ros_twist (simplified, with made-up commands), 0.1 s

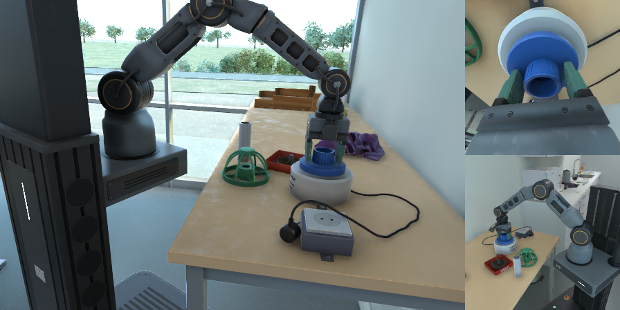R 312 -463 106, 0 0 -100, 51 -86 0, 68. Base. Camera -479 -735 382, 77 55 -33, 59 -81 4

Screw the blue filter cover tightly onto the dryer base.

twist: {linear: {x: 0.000, y: 0.000, z: 0.000}, angular: {x: 0.00, y: 0.00, z: 2.06}}
gripper: {position: 0.068}
cmd_vel: {linear: {x: 0.000, y: 0.000}, angular: {z: 0.00}}
